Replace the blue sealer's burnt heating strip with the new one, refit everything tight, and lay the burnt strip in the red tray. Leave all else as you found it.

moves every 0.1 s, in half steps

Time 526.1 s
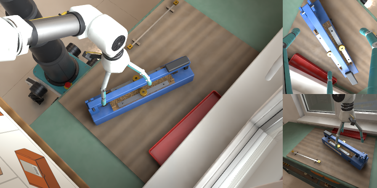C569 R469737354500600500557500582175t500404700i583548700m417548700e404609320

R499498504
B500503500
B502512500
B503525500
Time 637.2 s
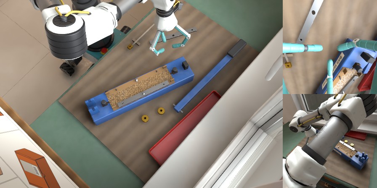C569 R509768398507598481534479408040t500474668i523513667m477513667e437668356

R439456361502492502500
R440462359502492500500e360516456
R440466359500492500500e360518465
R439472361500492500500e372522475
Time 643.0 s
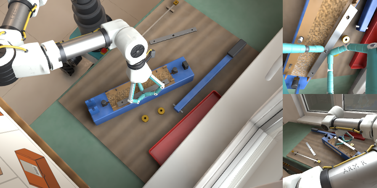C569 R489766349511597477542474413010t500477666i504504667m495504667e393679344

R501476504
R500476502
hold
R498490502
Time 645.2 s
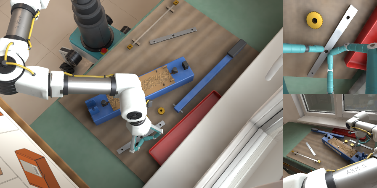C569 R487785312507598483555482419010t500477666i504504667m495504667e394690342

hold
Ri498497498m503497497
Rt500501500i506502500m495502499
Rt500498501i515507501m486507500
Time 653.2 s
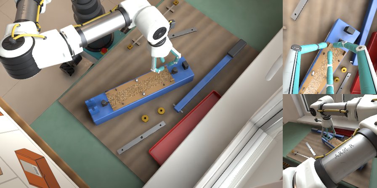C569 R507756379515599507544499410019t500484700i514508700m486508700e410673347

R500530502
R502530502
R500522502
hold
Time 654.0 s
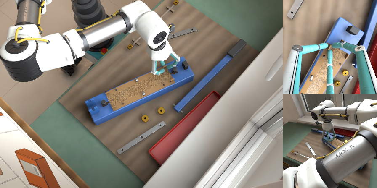C569 R507762379515599507544499410012t500487700i510506700m489506700e411676346

Rt500505500i495497500m504497500
Rt500505500i495497500m505498500
Rt500505500i495497500m505498500
Rt500507497i492495496m508495496
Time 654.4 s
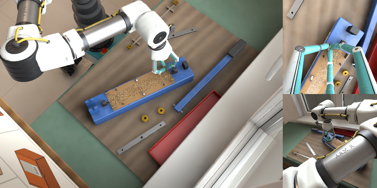C569 R507761379515599507544499410004t500491700i506505700m493505700e411676346

Rt500522490i474484486m524484487
Rt500535481i460475472m539475473
Rt500539479i456472469m543473470
Rm542472470
Rt500536481i457472469m543473470
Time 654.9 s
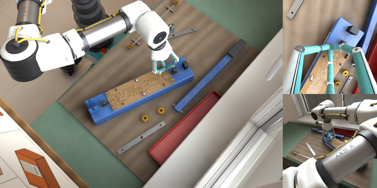C569 R507762379515599507544499410000t500494698i503504698m496504698e411676346

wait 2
R501496504496500507500
R503496505491500512500
R503496507487502516500
R503496507482502517500e551472519
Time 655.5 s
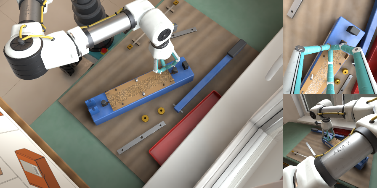C569 R507761379509600503544499410000t500494698i503504698m496505698e415674347

R503496507482502517500
R503494505484500517500t500536481
R501490504489500512500
R500486502
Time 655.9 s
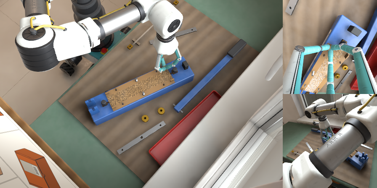C569 R507761379500600494544495410000t500494698i503504698m496505698e423669351

R500480502
R500480502
R500478502
R500480502
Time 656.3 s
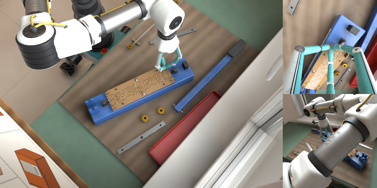C569 R507758379499600494544494410000t500495697i503505698m496505698e424668351

R500478502
R499480504m543472469
R499478504
R499480504
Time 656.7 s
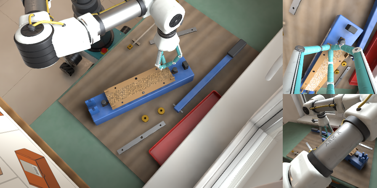C569 R507755379500600494544494410000t500495697i503505698m496505698e423667351

R500484502
hold
hold
hold
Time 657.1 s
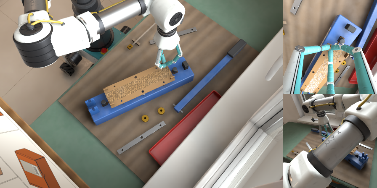C569 R507754379499600494544494410000t500495697i503505698m496505698e423666352

R498480520498500500500
R496466540
R493462580496500497500e514466519
R491476612495500497500
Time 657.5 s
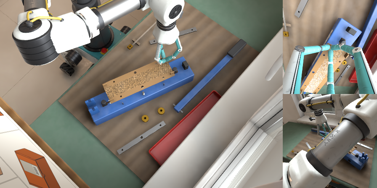C569 R507750384500600493544493410000t500495697i503505698m496505698e424664353

R489510631495500495500
R489550629495498495500
R490590604
R492616578498500498500e564542507
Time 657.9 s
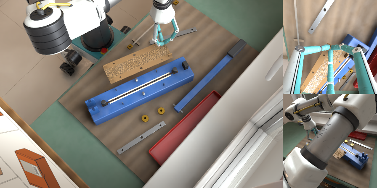C569 R506756404503599489544489411000t500495697i503505698m496505698e433661358

R494616548e553546503
R497600526
R498572512
R497548505
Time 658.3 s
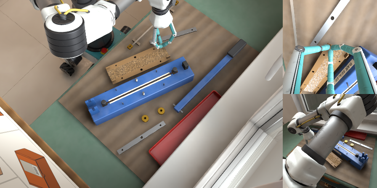C569 R505774410503599489544489411000t500495697i503505698m496505698e441668358

R497524504
hold
hold
hold
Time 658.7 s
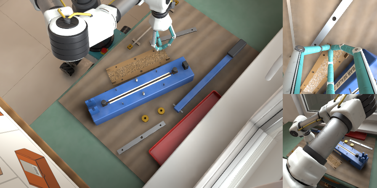C569 R505777410504599490544489411000t500495697i503505698m496505698e442670358

Rt500528487i466478479m534478479
R500498502t500510496i488492494m512492494
Rt500499500i501500500m499500500
Rt500499500i501500500m499500500
Rt500499500i501500500m499500500
Rt500499500i501500500m499500500
Rt500495500i506502500m495502500
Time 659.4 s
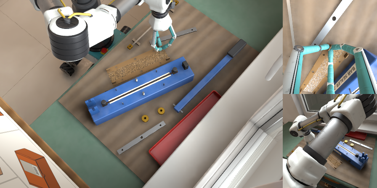C569 R505777410504599489544489411005t500491698i505507699m494507699e442670358

Rt500492501i509502500m493502500
hold
Rt500497501
Rm499500501
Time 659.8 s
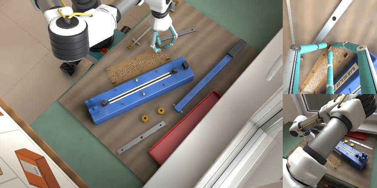C569 R505777410504599489544489411020t500484699i514508700m486509700e442670358

Ri500499501
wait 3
R500484502
R500470502
R502458502
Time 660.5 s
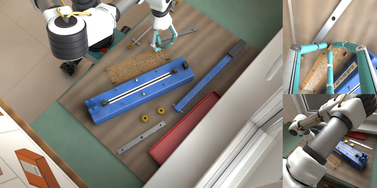C569 R505774410504599489544489411019t500484699i514508700m487508700e441670358

R499460504
R500472502
hold
R500492502
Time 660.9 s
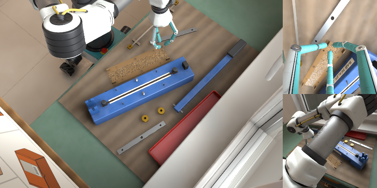C569 R505770410504599489544489411019t500484699i514508700m487508700e440667358

hold
hold
hold
Rt500496502i504502501m496502501
Rt500477506i520512505m480511505
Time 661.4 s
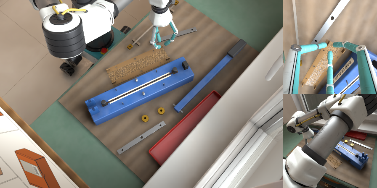C569 R505770410504599489544489411024t500481700i516509701m484510700e440667358

Rt500451505i545526505m455525505
Rt500440500i559534499m441534499
Rt500446494i549528494m451528494
Rt500468495
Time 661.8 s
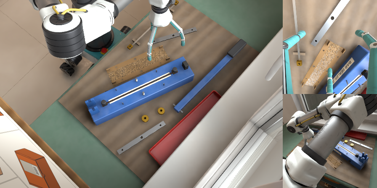C569 R505770410504599489544489411167t500411701i579545701m422545701e440667358

hold
Rt500496499
hold
Re495510493
R499498504e496538481
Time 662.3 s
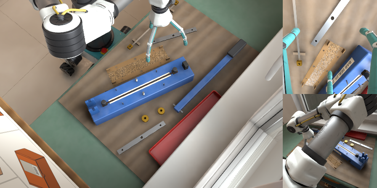C569 R505770410504599489544489411175t500403699i583548699m417548699e440667358

Re494564472
Re494584468
Re498590473
Re495588474
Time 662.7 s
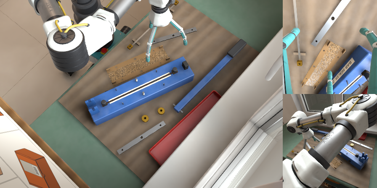C569 R505770410504599490544489411175t500403699i583548699m417548699e439679354

Re498586481
hold
hold
Re495514495
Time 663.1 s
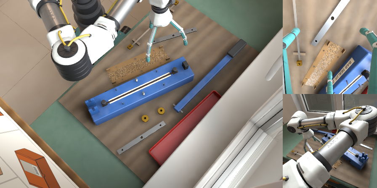C569 R505770410504599490544489411175t500403699i583548699m417548699e439689352

hold
hold
hold
R493478494500498500500t500502500i498499500m502499500
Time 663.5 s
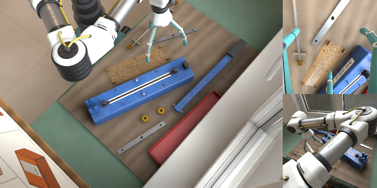C569 R505770410504599490544489411175t500403699i583548699m417548699e439690351

R484460480500494500500t500508500i493496500m507496500
R463440453502488500500t500513500i489494500m511494500
R439434428502484500500t500512500i490494500m511494500
R421434408504480503500t500512500i490494500m510494500
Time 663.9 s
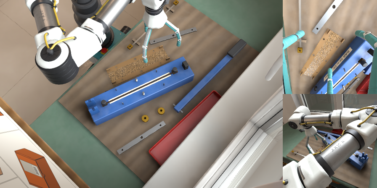C569 R498761401505599491550490414151t500418699i571541700m430541699e430687348

R413440396504476503500t500512500i490494500m510494500
R410448391505474503500t500512500i490494500m510494500
R409456389503474505500t500512500i490494500m511494500e346508484
R407462389503474505500t500512500i490494500m511494500e348510495
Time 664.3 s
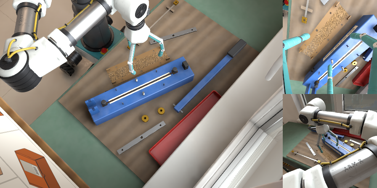C569 R483753383504600494562493422120t500434699i558533700m443533699e404687343

R407466389503474505500t500512500i490494500m511494500
R407470387503474505500t500512500i489494500m511494500
R408474385503474505500t500512500i489494500m510494500
R408478385503474505500t500512500i489494500m510494500
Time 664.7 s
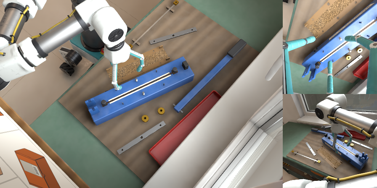C569 R468748363503600497573496432089t500449699i545526700m456526699e381690344

R407484387503474505500t500512495i489494498m510494495
R412496394503476505500t500512484i489494488m510494486
R423508408501478504500t500512474i490494478m510494476
R446524438499484504500t500512475i490494472m510494474
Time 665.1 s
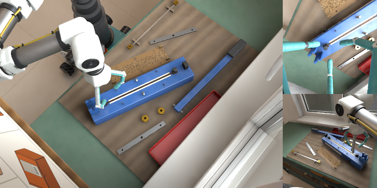C569 R454748346501600500582499443054t500467678i529517682m471517680e365695348

R471532465t500511484i492495480m509495482
R488528489t500510494i492495490m509495492
Rt500503497i497499497m503498497
R500502502500500502500t500511494i487493493m512493493
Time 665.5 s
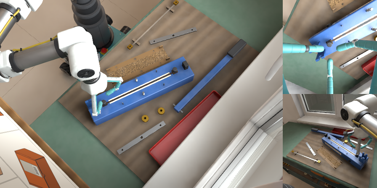C569 R451753343501600500583499445034t500477667i521512667m480512667e361697349

Rt500501500i499500500m501499500
Rt500507497i492495496m508495497
Rt500496504i504502504m496502504
Ri502501502
